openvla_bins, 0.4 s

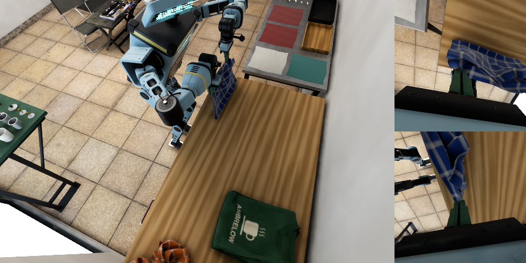R 76 -210 1086, 14 53 83, 92 26 -31, 2. L 181 -446 1212, 13 53 84, -38 81 -45, 2. Base. Camera 1852, -5 -51 -86

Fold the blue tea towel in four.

139 97 69 116 152 114 0 142 96 68 115 152 114 0 128 128 128
